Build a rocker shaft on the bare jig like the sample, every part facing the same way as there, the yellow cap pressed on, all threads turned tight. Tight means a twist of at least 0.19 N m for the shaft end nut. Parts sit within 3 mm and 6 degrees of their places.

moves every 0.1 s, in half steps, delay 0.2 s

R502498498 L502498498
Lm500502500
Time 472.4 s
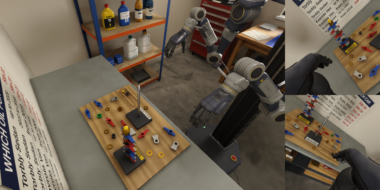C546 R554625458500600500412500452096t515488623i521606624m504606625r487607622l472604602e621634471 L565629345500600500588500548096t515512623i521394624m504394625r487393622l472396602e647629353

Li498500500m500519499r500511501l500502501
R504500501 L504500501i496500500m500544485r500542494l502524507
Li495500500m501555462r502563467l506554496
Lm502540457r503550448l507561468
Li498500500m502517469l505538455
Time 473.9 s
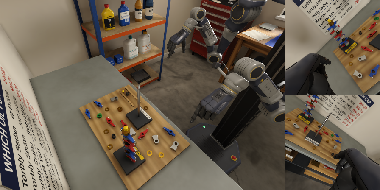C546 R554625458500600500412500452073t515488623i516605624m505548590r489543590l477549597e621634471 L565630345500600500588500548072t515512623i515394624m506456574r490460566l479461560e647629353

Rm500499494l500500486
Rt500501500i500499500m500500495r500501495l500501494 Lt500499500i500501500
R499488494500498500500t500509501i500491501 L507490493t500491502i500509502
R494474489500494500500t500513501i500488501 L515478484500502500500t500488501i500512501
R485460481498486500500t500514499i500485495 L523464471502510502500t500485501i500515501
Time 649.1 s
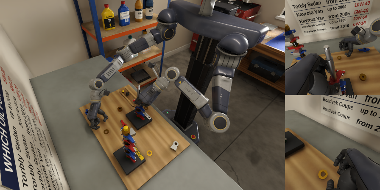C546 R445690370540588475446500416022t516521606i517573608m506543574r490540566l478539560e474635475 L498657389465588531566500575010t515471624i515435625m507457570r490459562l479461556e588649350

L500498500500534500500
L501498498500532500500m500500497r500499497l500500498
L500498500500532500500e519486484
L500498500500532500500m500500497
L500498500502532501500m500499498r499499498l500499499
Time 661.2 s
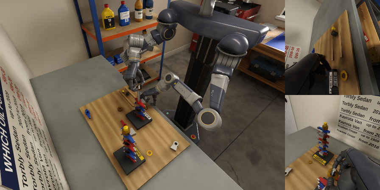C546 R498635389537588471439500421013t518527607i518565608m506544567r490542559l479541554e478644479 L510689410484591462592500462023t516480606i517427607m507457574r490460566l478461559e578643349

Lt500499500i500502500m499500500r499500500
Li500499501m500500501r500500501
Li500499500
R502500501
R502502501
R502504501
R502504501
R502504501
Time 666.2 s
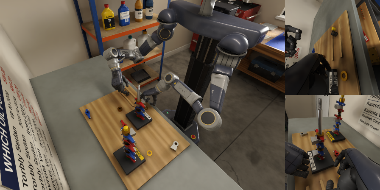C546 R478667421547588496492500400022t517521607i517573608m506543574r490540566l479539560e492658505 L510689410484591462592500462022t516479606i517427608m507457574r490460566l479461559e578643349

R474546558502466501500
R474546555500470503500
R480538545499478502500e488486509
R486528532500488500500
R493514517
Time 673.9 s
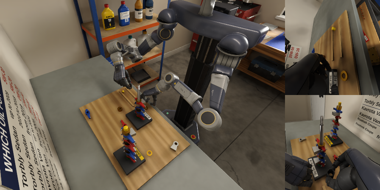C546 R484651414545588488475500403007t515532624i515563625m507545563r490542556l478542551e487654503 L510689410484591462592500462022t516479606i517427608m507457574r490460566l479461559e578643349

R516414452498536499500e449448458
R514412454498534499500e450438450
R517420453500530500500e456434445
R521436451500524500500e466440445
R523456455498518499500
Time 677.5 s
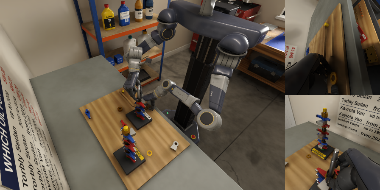C546 R497651390537588471439500421007t515532624i515563625m507545563r490542556l478542551e483651490 L507700410484591463592501462022t516479606i517428608m507457574r490460566l479461559e580646351

Rt501505499i501495499 Lt501495500i501505500
Rt500499500i500499500
Rt500498500i500501500 Li501505500
Rt500497500i500503500 Li500505500
Rt500497500i500504500 Lt500499501i500505500
Rt500492500i500508500m500500502r500499502l500499501 Lt500498500i501505500
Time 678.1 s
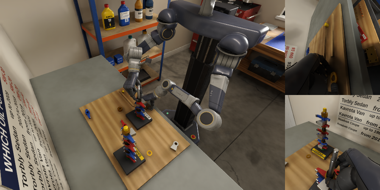C546 R496651390537588471439500421010t515530624i515564625m507545563r490542556l478542551e482651490 L507700410484591463592501461016t517474606i517431608m507457574r490460566l479461559e579646351

Rt500491500i500507500m500500506l501498505 Lt500497500i500505500
Ri500506500m500498507r500499506l500499504 Lt500498500i500505500
Rm500499507r500499504l500499503 Lt500500499i500502499m500500499r500500499
Rm499500505l500499504 Lt501497498i501504498m500500497r500500497l500500498
Rr500500502l501499504 Lt501495498i501505498
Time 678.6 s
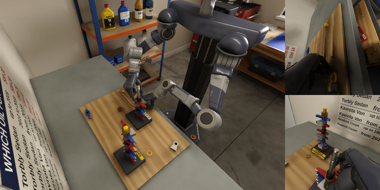C546 R497651390537588471439500421023t515520624i515574625m507543570r490540561l478540555e483651490 L507700410484591463592501462013t517473607i517435608m507457574r490460566l479461559e579646351

Rm500500502r500500502 L503502500m500500497r500500497l501500497
R502494501r500500502 L503500500t501495498i501506498m500500497r500500497
R502484501r500500502l500500501 L503494500m500500497r500500497l501499497
R496478502502496501500r500500502 L503486500m500500497r500500497
R485478504502490504500 L502480501t500497499i501504499m500500497r500500497l500500498
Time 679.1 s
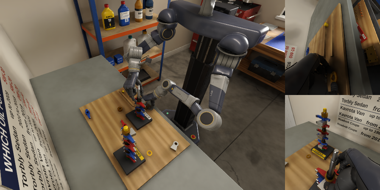C546 R497651390537588471439500421024t515520624i515574625m506543574r490540564l479539559e482651490 L508700409484591462592500462012t517473607i518435607m507457570r490460562l479461556e579646351

R476484505504480508500 L503476500500498500500t499498499i500503499m500500497r500499498l500499498
R472492501507472510500 L506468495500494500500m500499498
R471500496506468512500 L519462481500488500500m500499500l500499500
R474506491506466512500 L535464463500478500500t500499499m500500501r499499501l500500501
R478508489505466514500 L545470446500470500500e537496483
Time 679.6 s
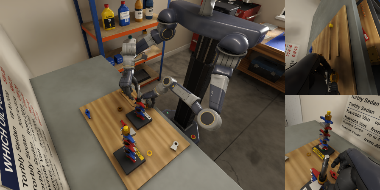C546 R490647390535592483456500410024t515520624i515574625m506543574r490540565l479539559e477644488 L509693408486591462594500466012t517472607i517435608m507456566r490459559l479459553e580645349

R482510487504466515500 L548482436498464499500t500498499m500500501e546496482
R482512487504466515500 L544492428498462499500e552498486
R484514488504466515500 L536502425500462500500t500497498i501504498m500500499r500500499e554500488
R486516489501466516500 L525510422500462500500t500498499r500499498l500500499e550500490
R487516490499466514500 L515516419498462499500i501503499r500499499
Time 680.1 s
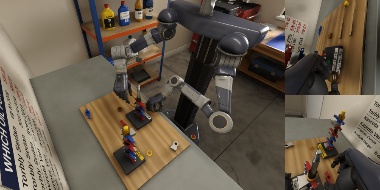C546 R484650387527596496484500401024t515520624i515574625m506543574r490540565l479539559e474639484 L520688392498592460600500494012t517473607i517435608m507456567r490459560l479459554e591644346

R489516492499466514500 L507526423498466499500t500499499i500503499
R489518492498466516500 L497536433498470499500m500500501r500500501l501500501
R492518491498466516500 L493538452499478502500
R492518491497466515500e496488485 L493534475499486502500r500501501
R493520492495466514500 L497526490
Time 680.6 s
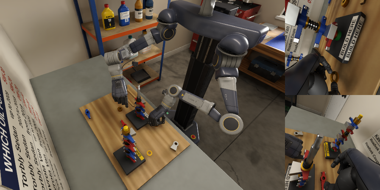C546 R480655384513599502517500401024t515520624i515574625m506543574r490540565l479539559e473636480 L523696371511591461597500526012t518472607i517435608m507456566r490458559l479459553e602645345

R495520494495466514500 L498514499500498500500m500500501
R495520494495466514500 L502506501
R495520494492466514500
R496522495492466514500 Lt500498499i501504499
R496522495490466513500 Lt500497499m500500499r500499499
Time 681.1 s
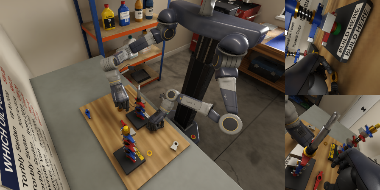C546 R477661382500600500548500412024t515520624i515574625m506543574r490540565l479539559e473634476 L523700369512591461595500531012t518473606i517435608m507456568r490459560l479459554e602647347

R496522495492464511500 Li501505498m500500498r500499498l500500499
R496522495490466510500 Lt500496498m500500497l500499498
R498524496489466512500 Lt500495498i501506498r500499497
R500524497487466510500 Lm500499498l500499498
R500526497488466509500e503500492 Lm500499498
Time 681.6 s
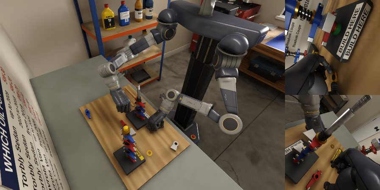C546 R476668379490599487576500435024t515520624i515574625m506543574r490540565l479539559e475636473 L523700369512591461595500531012t517472606i518435607m507456565r490458558l478459552e602647347

R500526497488466509500
R498526499487466508500
R498528499485466507500
R498530499486466505500
R497530498486466505500
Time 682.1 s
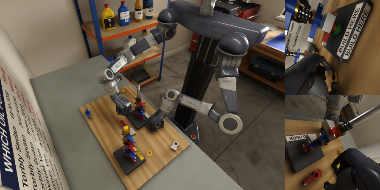C546 R475675378489596474591500459024t515520624i515574625m506543574r490540565l479539559e476637471 L523700369512591461595500531013t517472607i518435608m507455563r490457556l478458551e602647347

R495530496486468505500
R495532496489474502500
R495526496493484502500
hold
R500500503499498502500
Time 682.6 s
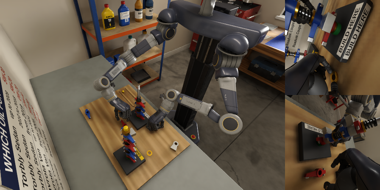C546 R474684376495592461599499486024t515520624i515574625m506543574r490540565l479539559e478639467 L523700369512591461595500531013t517472607i518435608m507455563r490457556l478458551e602647347

R500498503
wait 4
R500498503
hold
hold
hold
Lt500498499i500503499
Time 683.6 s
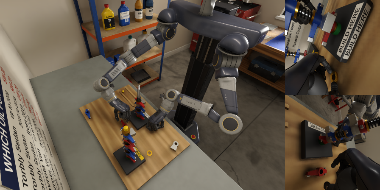C546 R474684376495591460599500488024t515520624i515574625m506543574r490540565l479539559e478639466 L523700369512591461595500531013t517472607i517435608m507455563r490457556l478458551e603647347

Lt499500500i500501500
Lt500502500i500498500
Lt500504501i500497500
Lt500505500i500495500
Lt500507501i499493500m500501503r500501502l500501501
Li499493501m500501506r500502504l500500503
Lt500505500i499494501r500501503l500501503
L500496503t499503500m500500506r500501506l501502506
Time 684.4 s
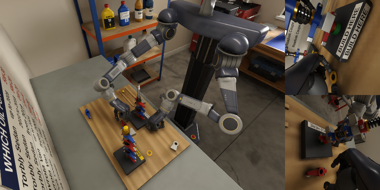C546 R474684376495591460599500488024t515520624i515574625m506543574r490540565l479539559e478639466 L523700369512591461595500530022t517479607i517428607m507456566r490458558l478459552e602647347

L502486501i499497501m500500505
L500476500506500502500i500501500m499500505r500501505l501501505
L501472498515496506500t500496499i500505499m500500501r500500501l500500501
L502472497526494509500t500498500i500502500m500500501r500500502l500500501
L504472495530494510500t500497499i500502499r500500501
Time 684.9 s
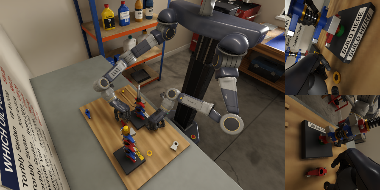C546 R474684376495591460599500488024t515520624i515574625m506543574r490540565l479539559e478639466 L522697369511594467595500531025t516481606i516427608m506456574r490460565l479461559e605646346

L504474495533494512500t501500500i500499500e548488496
L504476495535492513500
L504476495533492512500
L504478495533494512500
L506480495535494513500
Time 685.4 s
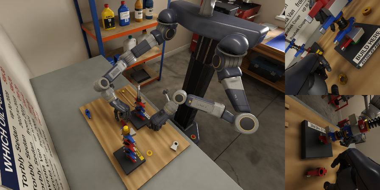C546 R474684376495591460599500488024t515520624i515574625m506543574r490540565l479539559e478639466 L523691369502600494593500537022t517479606i517427607m506456574r490460566l479461559e616644346

L508480493534492515500
L510492493532494514500
L512508491532494514500
L514516488532494514500
L517512487529494514500e545486516
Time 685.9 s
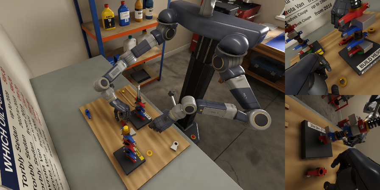C546 R474684376495591460599500488024t515520624i515574625m506543574r490540565l479539559e478639466 L524687368488596525591500542023t517479606i517427607m506456574r490460566l479461559e630643350

L516506489522494511500
hold
hold
hold
hold
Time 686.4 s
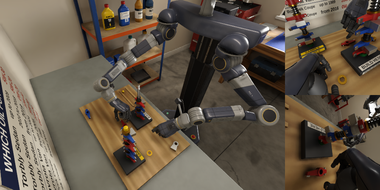C546 R474684376495591460599500488024t515520624i515574625m506543574r490540565l479539559e478639466 L527689366478588542589500546023t517479606i517427607m506456574r490460566l479461559e640641355

hold
L502498504
hold
L500500503
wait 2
L488524516
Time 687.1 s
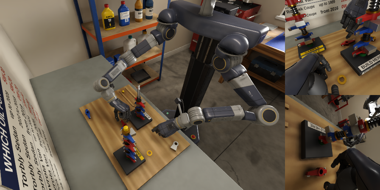C546 R474684376495591460599500488024t515520624i515574625m506543574r490540565l479539559e478639466 L527689366478588541589500546023t517479606i517427607m506456574r490460566l479461559e640641355

L474548528
L476548529
L487536520
L496526512
L500516507
